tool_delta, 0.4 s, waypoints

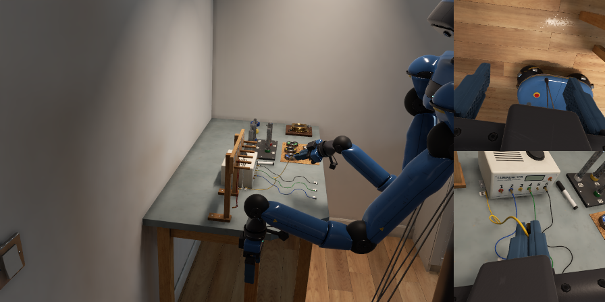R 337 696 1689, -65 48 58, 38 -46 80, 5. L 106 831 1073, 0 100 0, 25 0 97, 94. Base. Camera 888, 1 37 93, 100 -3 0

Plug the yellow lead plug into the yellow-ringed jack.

R498500505502501501495 B500500500
